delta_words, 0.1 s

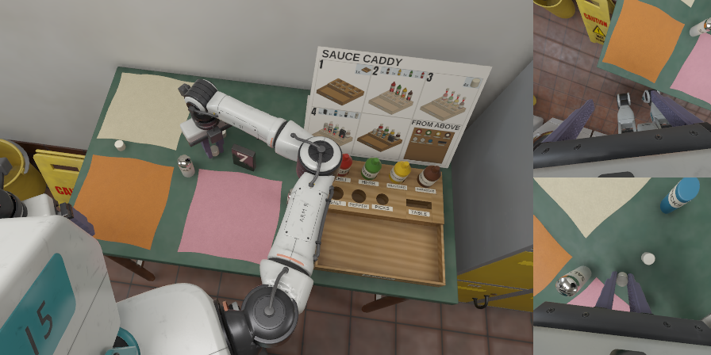R -135 988 508, 0 100 0, 86 0 52, 24. L -428 807 201, 0 100 0, 93 0 37, 128. Base. Camera 1838, 1 92 40, 100 -1 0

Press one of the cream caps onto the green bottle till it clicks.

R up 31 near 1 tipaway 0 close 6 B500500500
